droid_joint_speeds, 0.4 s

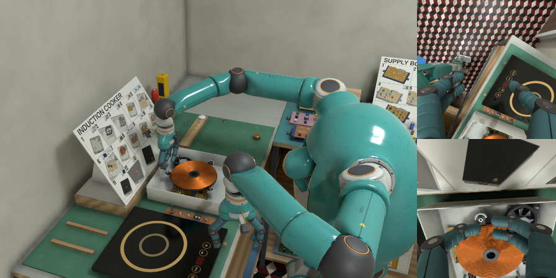R joints 95 43 -78 66 -88 85 -33, 590 -163 84, 1 -3 -100, -25 -97 2, 16, tips 0 -17 130, 12 15 130, -12 16 130. L joints 87 94 -59 129 -72 92 68, 341 292 198, -1 0 -100, 98 18 -1, 78, tips 0 48 146, 12 -47 147, -12 -47 147. Torso joints 469. Base. Camera 366 1004 976, 5 -83 -55, -100 -7 1

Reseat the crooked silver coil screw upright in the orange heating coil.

[-0.09, 0.33, 0.00, 0.30, 0.07, -0.22, 1.70, 0.88, 0.000, 0.000, 0.000, 0.000, 0.000, 0.000, 0.000, -0.003, 0.000, 0.01, 0.01, 0.01, 0.01, 0.01, 0.00, 0.00, 0.38, 0.000, 0.000, 0.000, 0.000, 0.000, 0.000, 0.000, 0.000, 0.000, -0.002, 0.000, 0.000, 0.000]
